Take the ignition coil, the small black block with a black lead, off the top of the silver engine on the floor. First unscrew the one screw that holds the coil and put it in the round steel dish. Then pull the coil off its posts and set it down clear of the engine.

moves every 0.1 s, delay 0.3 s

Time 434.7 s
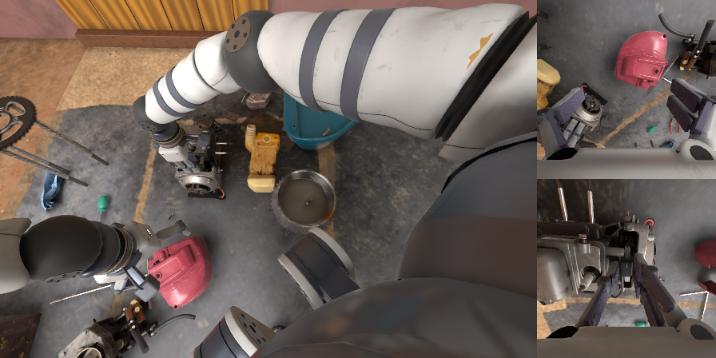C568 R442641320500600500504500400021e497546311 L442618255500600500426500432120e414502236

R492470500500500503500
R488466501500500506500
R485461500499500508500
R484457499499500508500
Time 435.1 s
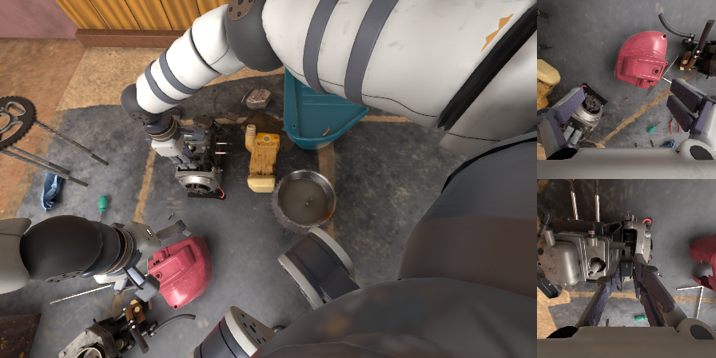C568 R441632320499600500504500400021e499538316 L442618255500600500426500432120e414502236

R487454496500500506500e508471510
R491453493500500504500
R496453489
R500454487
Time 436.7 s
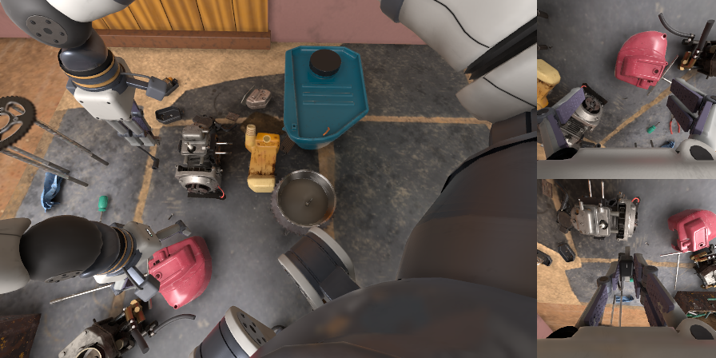C568 R434592314486599500504501400021e504511322 L442618255500600500426500432120e414502236

hold
hold
hold
R501499498
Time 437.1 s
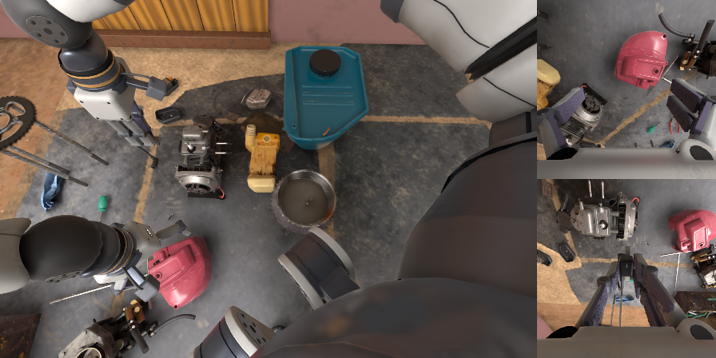C568 R434592314486599500504501400021e504511322 L442618255500600500426500432120e414502236

R507499490e503500503
R515500480499500498500
R526501469498501496500
R535502464497501495500
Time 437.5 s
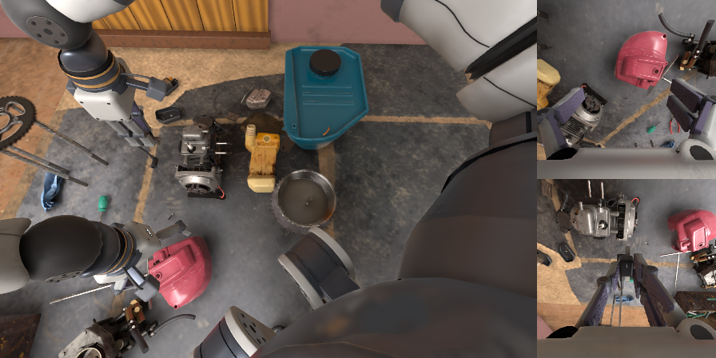C568 R435592312486599501504501400021e505511322 L442618255500600500426500432120e414502236

R545506472496501494500
R553511484496501493500e521497513
R557515496496502492500e528501517
R558517502496502492500e530505517
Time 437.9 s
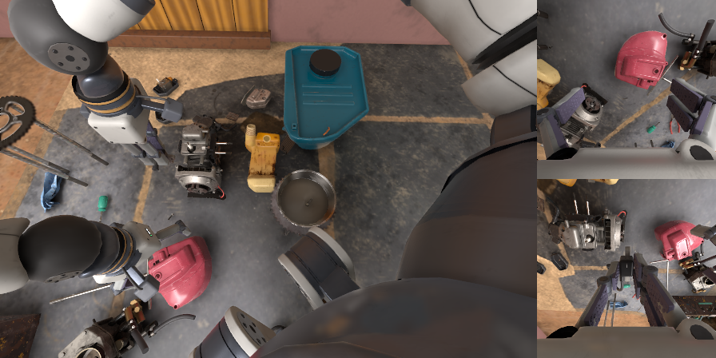C568 R448593300491600498503498400021e509506324 L442618255500600500426500432120e414502236

R558517506496501492500e532506518
R558517506496501492500
R560516503496501492500
R559515500497501493500
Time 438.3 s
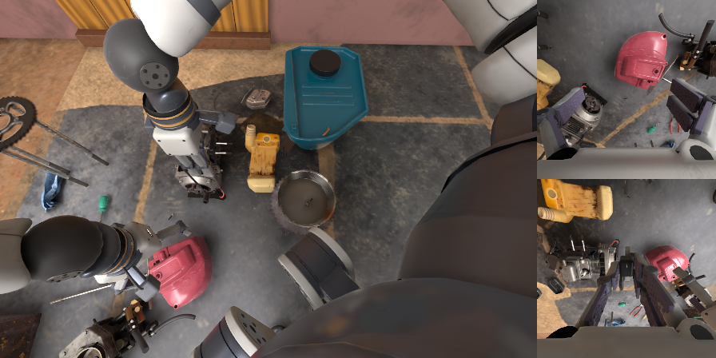C569 R472600298500600493501493400021e523508330 L444619254500600500427500432120e416503234

R559512496498501494500
R559511492498501494500e535506508
R558510489498501495500
R555511489497501495500
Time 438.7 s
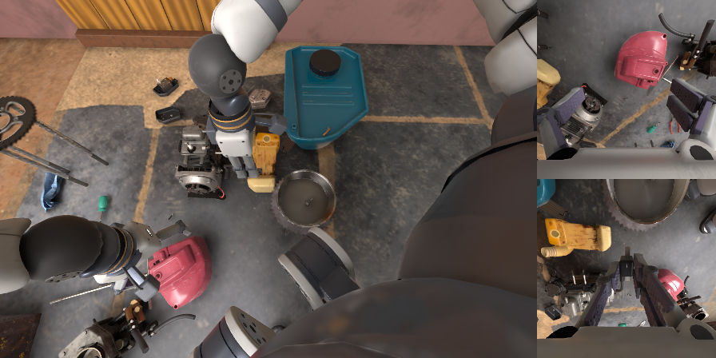C568 R494605299508599488498489401021e535508335 L442618255500600500426500432120e414502236

R543517491498501496500
R529523494499500497500
R518526496
R511524498500500499500
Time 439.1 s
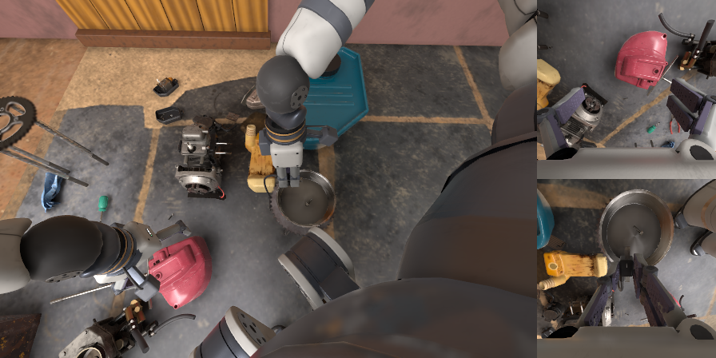C569 R517611294513598485497486401021e550513336 L444618254500600500427500432120e416503234

R504515499
hold
R500500500
hold
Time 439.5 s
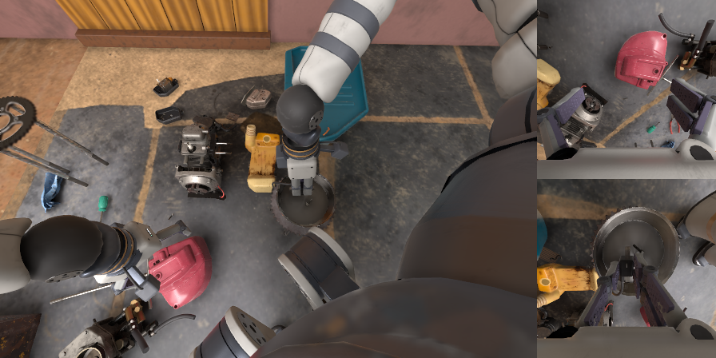C569 R522620292515598485497485401021e549519337 L444619254500600500427500432120e416503234

hold
hold
hold
hold
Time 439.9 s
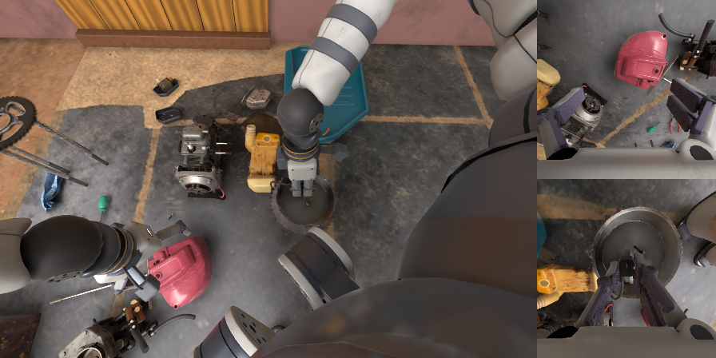C569 R522620292515598485497485401021e549519337 L444618254500600500427500432120e416503234

hold
hold
hold
hold
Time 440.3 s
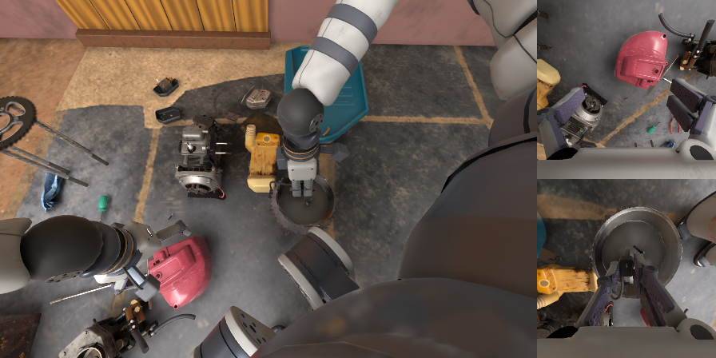C569 R522620292515598485497485401021e549519337 L444619254500600500427500432120e416503234

hold
hold
hold
hold
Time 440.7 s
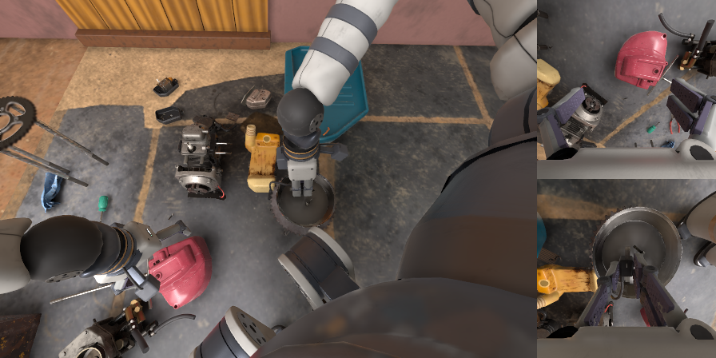C569 R522620292515598485497485401021e549519337 L444618254500600500427500432120e416503234

R500501500
R500503500
R500504500
R500505500
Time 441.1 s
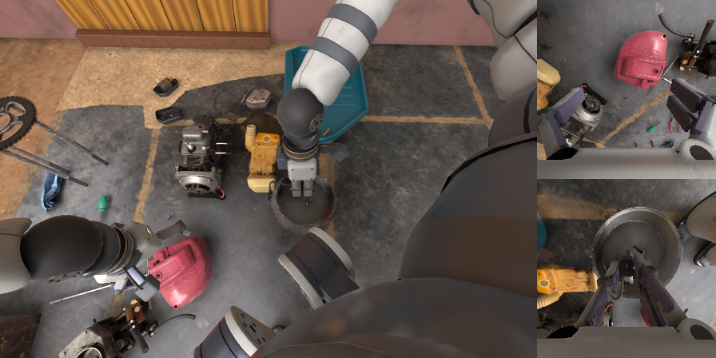C569 R522620292515598485497485401021e549519337 L444618254500600500427500432120e416503234

R500505500
R500500500
hold
hold
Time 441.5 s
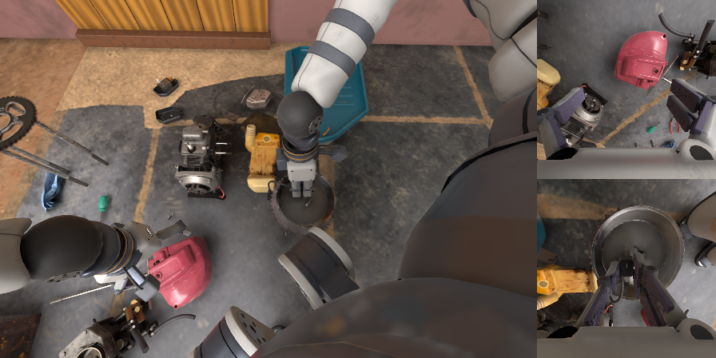C569 R522622293514598485497485401021e549520337 L444618254500600500427500432120e416503234

hold
hold
hold
R500500500500500500519
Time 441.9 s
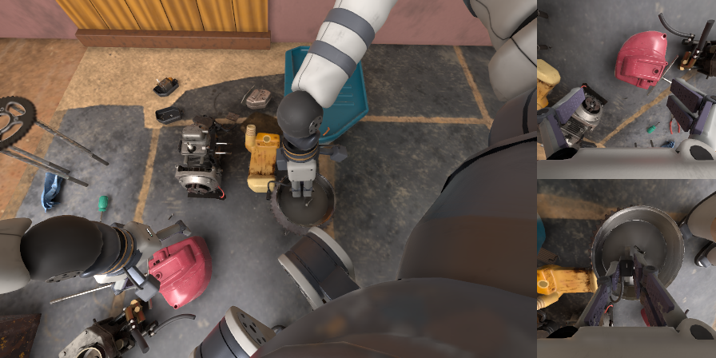C569 R522622292515598485497486401021e549520337 L444619254500600500427500432120e416503234

hold
hold
hold
hold
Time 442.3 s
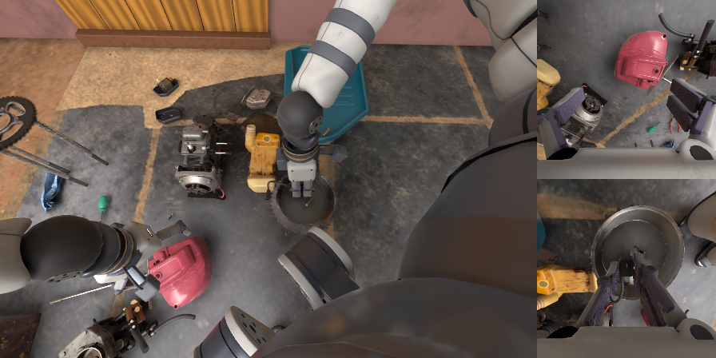C569 R522622292515598485497486401021e549520337 L444618254500600500427500432120e416503234

hold
hold
hold
hold
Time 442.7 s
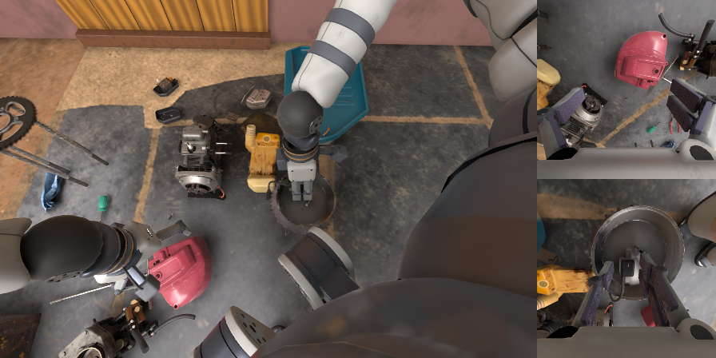C569 R522622292515598485497486401040e549520337 L444618254500600500427500432120e416503234

hold
R500490500
R500479500
R499471501
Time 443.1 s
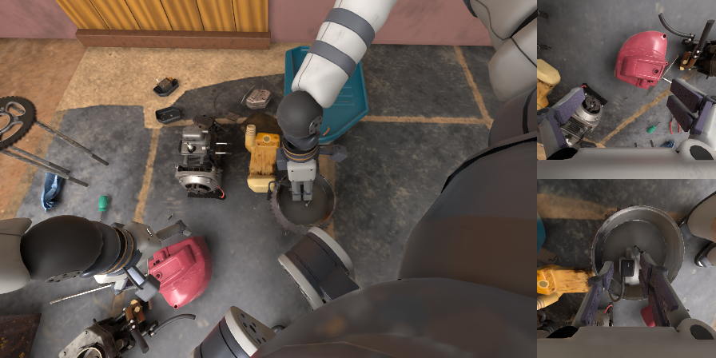C569 R522622292515598485497486401040e549520337 L444619254500600500427500432120e416503234

R498468502e514479498
R493466506e519485497 Le500499500
R488466512e523492498
R482467518e519501498
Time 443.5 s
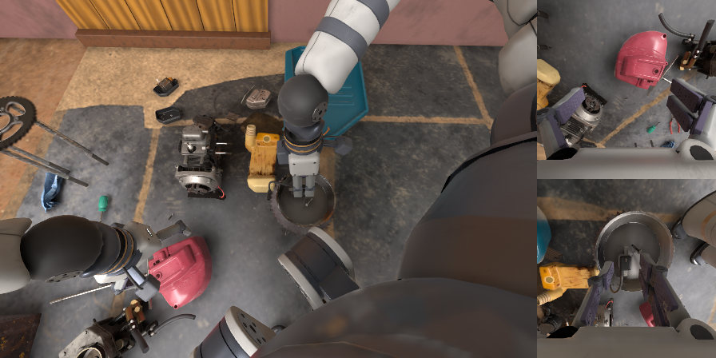C568 R519609294514598485496486401040e551512337 L442618255500600500426500432120e414502236

R479469521e513503499
R481475519e507505500
R485482515e504506501
R492490508
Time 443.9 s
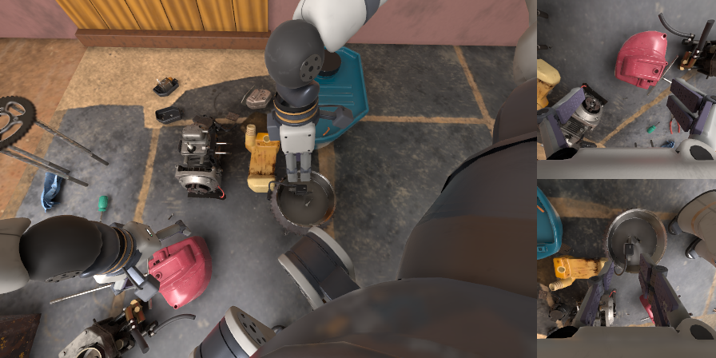C568 R512596301514598485496485401040e559511336 L442618255500600500426500432120e414502236

hold
hold
hold
hold
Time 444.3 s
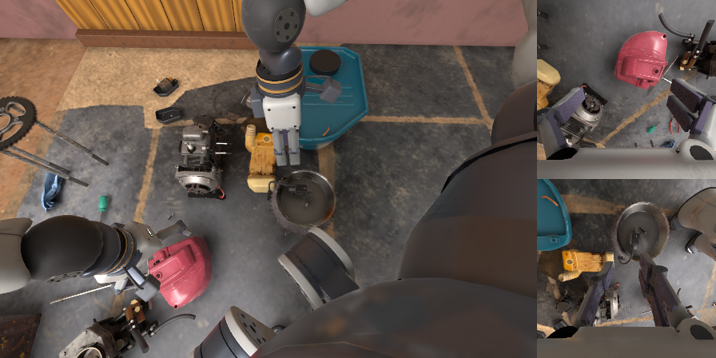C569 R511593303515598485497485401040e561513335 L444619254500600500427500432120e417503235

hold
hold
hold
hold
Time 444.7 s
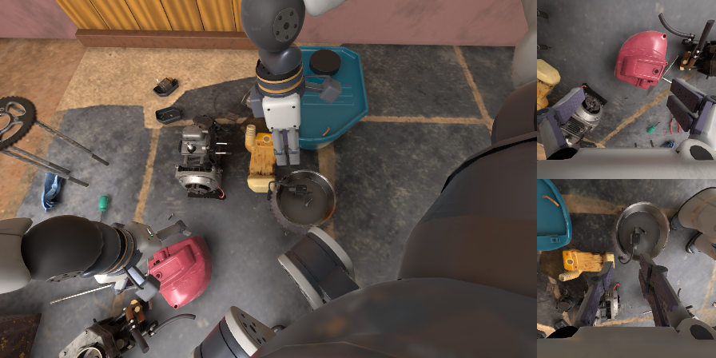C569 R511593303515598485497486401040e561513335 L444619254500600500427500432120e417503235

hold
hold
hold
hold
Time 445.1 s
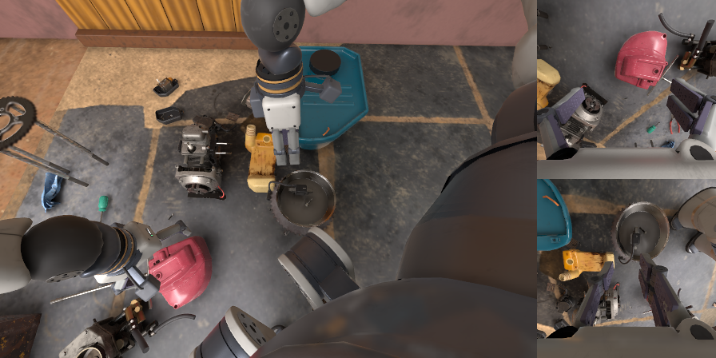C569 R511593303515598485497486401040e561513335 L444619254500600500427500432120e417503234

done
